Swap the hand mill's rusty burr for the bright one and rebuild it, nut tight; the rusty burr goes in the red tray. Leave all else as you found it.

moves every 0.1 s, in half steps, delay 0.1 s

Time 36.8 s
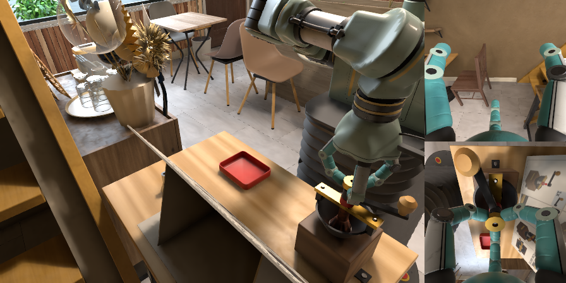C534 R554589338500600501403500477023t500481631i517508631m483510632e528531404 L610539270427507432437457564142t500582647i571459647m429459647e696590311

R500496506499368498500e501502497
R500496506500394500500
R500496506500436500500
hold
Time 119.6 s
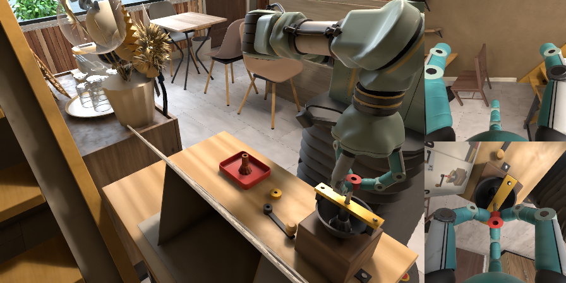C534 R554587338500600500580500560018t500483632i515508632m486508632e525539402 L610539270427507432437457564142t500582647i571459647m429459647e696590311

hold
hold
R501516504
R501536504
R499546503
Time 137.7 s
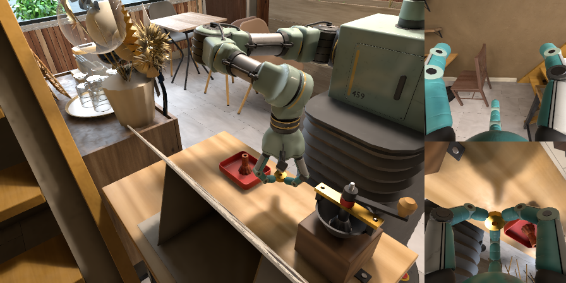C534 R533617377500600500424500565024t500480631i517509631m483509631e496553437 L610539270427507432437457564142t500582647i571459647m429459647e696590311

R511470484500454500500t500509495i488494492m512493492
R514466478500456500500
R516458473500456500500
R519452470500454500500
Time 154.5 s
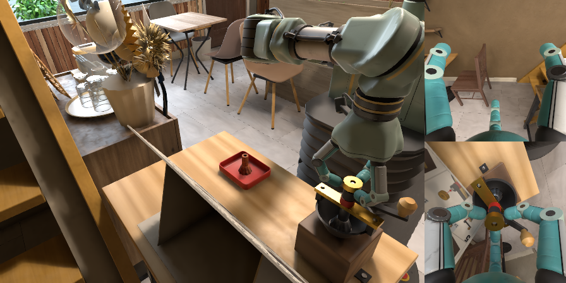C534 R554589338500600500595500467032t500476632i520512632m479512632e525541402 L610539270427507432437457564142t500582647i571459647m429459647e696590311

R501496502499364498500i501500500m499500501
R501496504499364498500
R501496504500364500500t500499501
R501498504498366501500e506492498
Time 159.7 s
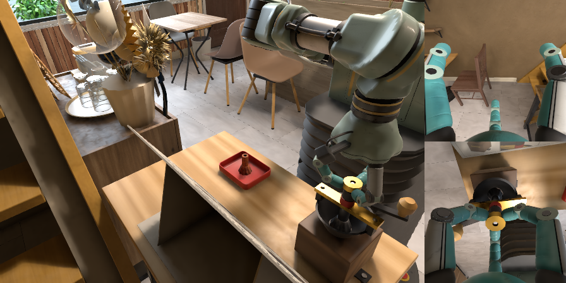C534 R554589338500600500508500600023t500480632i517509632m483509632e526534403 L610539270427507432437457564142t500582647i571459647m429459647e696590311

R502496506500630500500e499518492
R502496506500632500500
R502496506500632500500
R502496506500630500500
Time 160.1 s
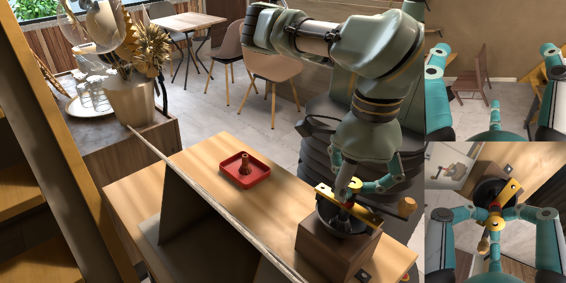C534 R554589338500600500578500563023t500480632i517509631m483509632e525537403 L610539270427507432437457564142t500582647i571459647m429459647e696590311

R502496506500630500500
R502496506500630500500
R502496506500630500500e501524489
R501496504500630500500
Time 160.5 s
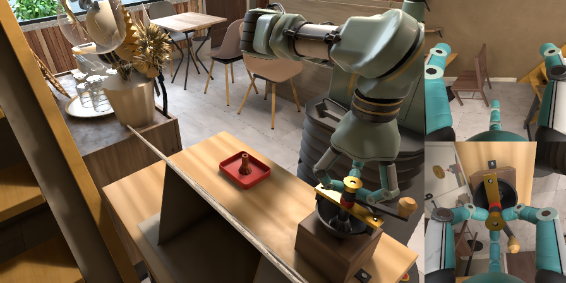C534 R554589338500600500599500487023t500480632i517509631m483509632e525539402 L610539270427507432437457564142t500582647i571459647m429459647e696590311

R501496504500632500500
R501496504500632500500
R501496504500630500500
R501496504500606500500
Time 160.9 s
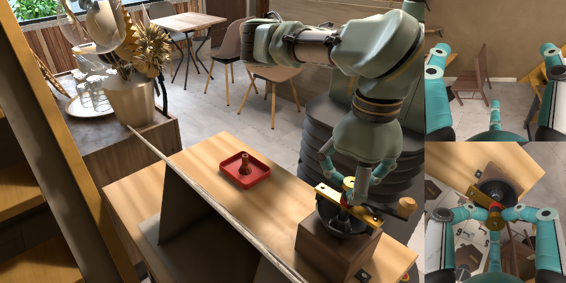C534 R554589338500600500559500419023t500480632i517509631m483509632e524543401 L610539270427507432437457564142t500582647i571459647m429459647e696590311

R501496504498564501500
Rt500507496i489495493m511494493
Rt500505497i491496495m509495495
hold
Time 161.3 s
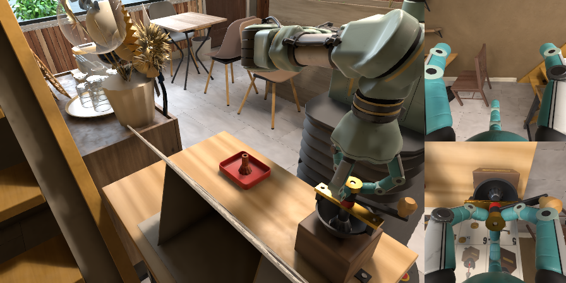C534 R554589338499600500515500401023t500480632i517509631m483509632e524545401 L610539270427507432437457564142t500582647i571459647m429459647e696590311

hold
R501496504499494498500t500503498i495498497m505497497
R501496504499486498500t500501500i499500500m501500500
R501496504500470500500t500499500i501501500m499501500
R501496504500452500500t500497500i502501500m498501500
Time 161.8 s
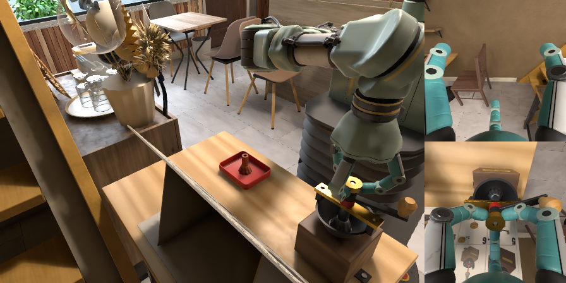C534 R554589338500600500518500402025t500479632i517510632m482509633e524545401 L610539270427507432437457564142t500582647i571459647m429459647e696590311

R501498504500420500500t500496499i503501499m498502499
R501498504500392500500
R501498504500374500500t500499500
R501498504500368500500m499501500e506486500
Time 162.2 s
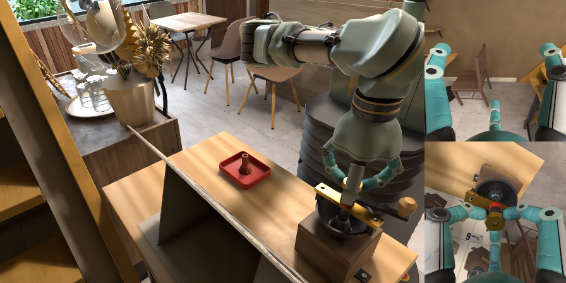C534 R554589338500600500558500419031t500476631i520511632m480511632e524543401 L610539270427507432437457564142t500582647i571459647m429459647e696590311

R499498504500366500500t500500501i501501501
R499498503500364500500
R499496503498364501500
R501496502498366501500
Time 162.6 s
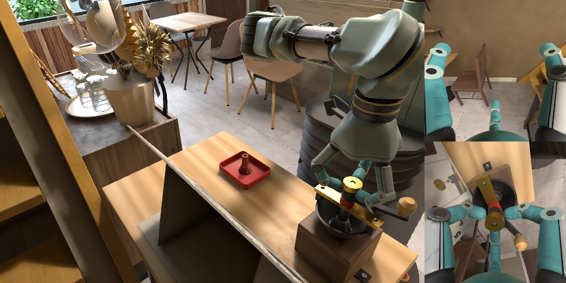C534 R554589338500600500599500488033t500475632i521512632m479512632e525540402 L610539270427507432437457564142t500582647i571459647m429459647e696590311

R501498504500366500500
R501498504500366500500
R501498504500364500500
R501496504500364500500e506494498
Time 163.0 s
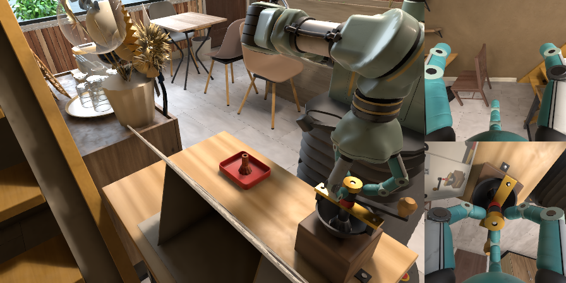C534 R554589338500600500576500565033t500475632i521512632m479512632e526536403 L610539270427507432437457564142t500582647i571459647m429459647e696590311

R499496504500364500500
R499498503500366500500
R499498503500366500500
R501498504499366498500
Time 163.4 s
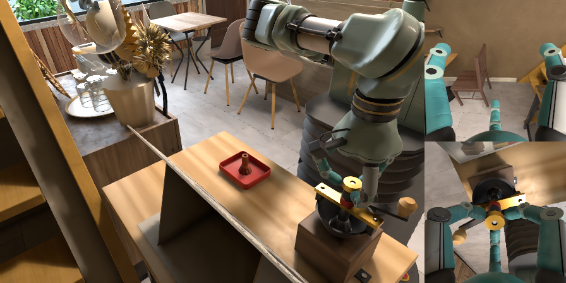C534 R554589338500600500502500600033t500475632i521512632m479512632e526534403 L610539270427507432437457564142t500582647i571459647m429459647e696590311

R501496504499366498500
R501496504500364500500
R501496504500364500500
R501498502500364500500
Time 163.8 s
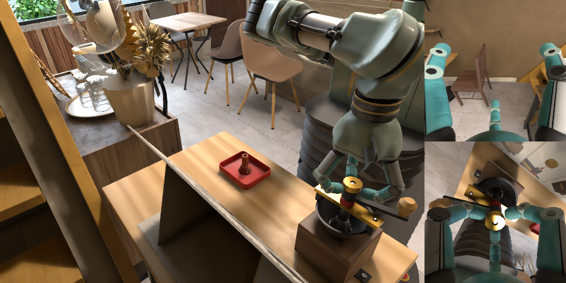C534 R554589338500600501428500569033t500475632i521512632m479512632e527532404 L610539270427507432437457564142t500582647i571459647m429459647e696590311

R501498502500366500500
R501498502500366500500
R501498504499366498500e503502497
R501498504499364498500
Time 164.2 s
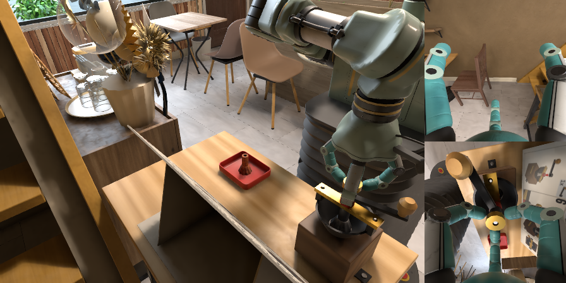C534 R554589338499600501400499493033t500475632i521512632m479512632e528530404 L610539270427507432437457564142t500582647i571459647m429459647e696590311

R499498504499364498500
R499496504500372500500
R501496504500412500500
R501496504500456500500
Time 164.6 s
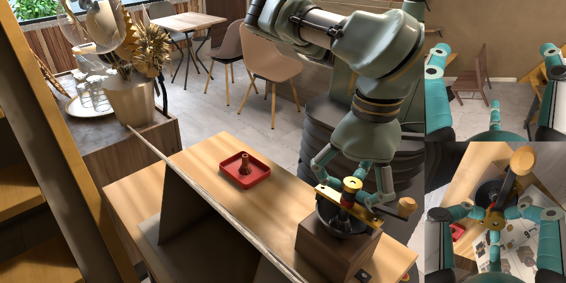C534 R554589338500600500438500421033t500475632i521512632m479512632e528530404 L610539270427507432437457564142t500582647i571459647m429459647e696590311

hold
hold
R501498502
Rt500504500i497498500m503498500
Rt500505500i496498500m504498500
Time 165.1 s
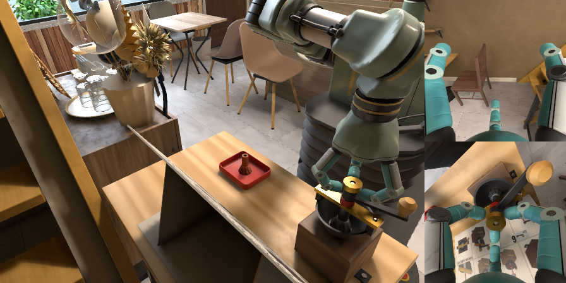C534 R554589338500600501454500411033t500475632i521512632m479512632e528529404 L610539270427507432437457564142t500582647i571459647m429459647e696590311

Rt500505500i496498500
Rt500504500i496498500m500501500
Rt500500499i498499499m503499499
Rt500504497i492495495m508495495
Rt500505496i490494493m511493493
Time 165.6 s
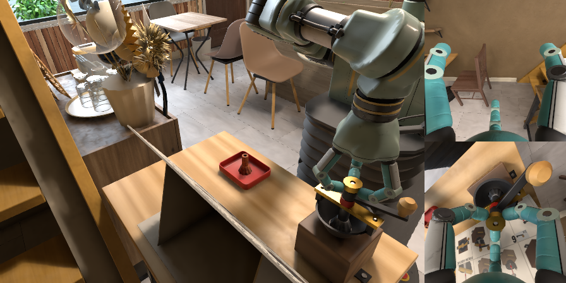C534 R554589338500600501454500411026t500480632i518511633m481511633e529529404 L610539270427507432437457564142t500582647i571459647m429459647e696590311

Rm510494494
R501496504498508501500
R502496506498544501500m509496495
R501496504500586500500
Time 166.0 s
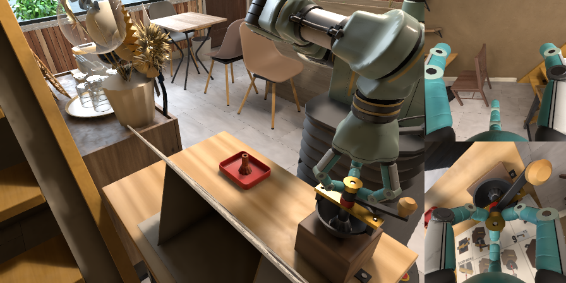C534 R554589338500600500451500413024t500480632i517510632m482509632e529529404 L610539270427507432437457564142t500582647i571459647m429459647e696590311

R501496504500618500500
R501496504500628500500t500506496i489495493m510494494e500512494
R501496504500630500500t500507496i488494492m511494493
R501496504500630500500t500508495i487493491m513493492
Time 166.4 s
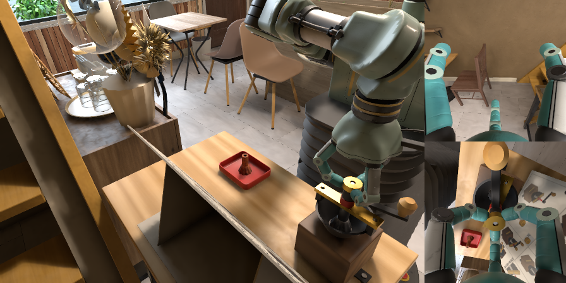C534 R554589338500600500407500464023t500481631i517509632m483510632e528530404 L610539270427507432437457564142t500582647i571459647m429459647e696590311

R501496504500632500500
R501496504500632500500m512493492
R501496504500630500500
R501496504501630502500e500512494
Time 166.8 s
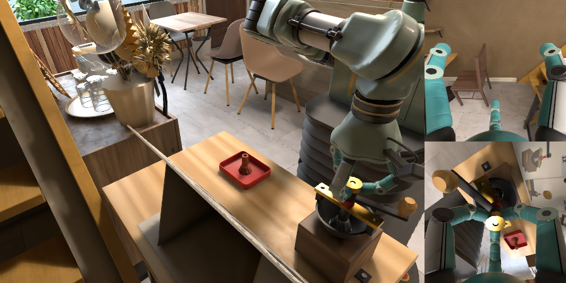C534 R554590338501600501410500543023t500481631i517509632m483509631e528531404 L610539270427507432437457564142t500582647i571459647m429459647e696590311

R501496504501630502500
R501496504500632500500
R499496504498632501500
R499496504500630500500
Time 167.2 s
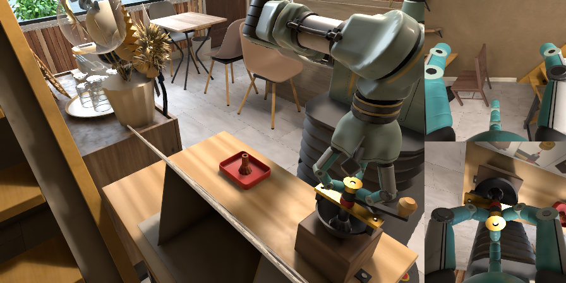C534 R554590338501600500468500595023t500481631i518509632m483509631e527533403 L610539270427507432437457564142t500582647i571459647m429459647e696590311

R499496504500630500500
R501496504500630500500e498516494
R500496506500632500500
R500496506500632500500
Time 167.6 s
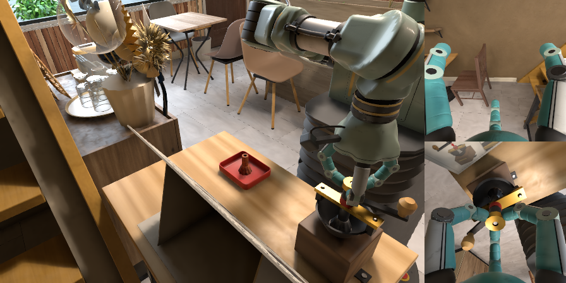C534 R554590338500600500546500589023t500480631i517509632m483509631e526535403 L610539270427507432437457564142t500582647i571459647m429459647e696590311

R502496506500632500500
R502496506500630500500
R502496506500630500500e501518491
R502496506500630500500
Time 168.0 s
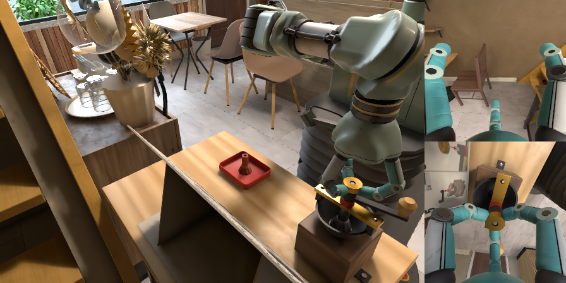C534 R554590338500600500596500527023t500480631i517509632m483509631e525537403 L610539270427507432437457564142t500582647i571459647m429459647e696590311

R502496506500632500500
R502496506500632500500
R502496506500630500500
R502496506500630500500e501522491
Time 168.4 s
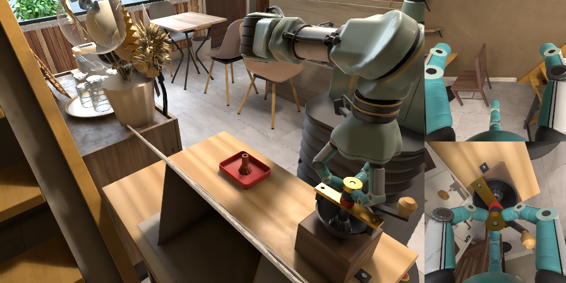C534 R554590338500600500586500449023t500481631i517509632m483509631e524540402 L610539270427507432437457564142t500582647i571459647m429459647e696590311

R502496506500630500500
R502496506500624500500
R502496506500586500500
hold
